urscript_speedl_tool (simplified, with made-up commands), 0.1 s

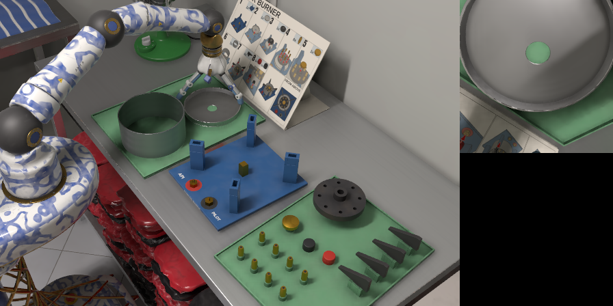R -51 1105 1452, -1 100 0, -80 0 60, 142, tips 0 -109 127, 96 55 129, -95 55 129. Base. Camera 1175, 0 69 73, 100 0 0

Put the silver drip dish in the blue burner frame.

speedl(in_tool([0.000, 0.000, 0.000, 0.00, 0.00, 0.00]), a=5)
rq_move(0)
set_thumb([0.000, 0.000, 0.000])
set_index([0.000, 0.000, 0.000])
set_middle([0.000, 0.000, 0.000])
set_base([0.000, 0.000, 0.00])
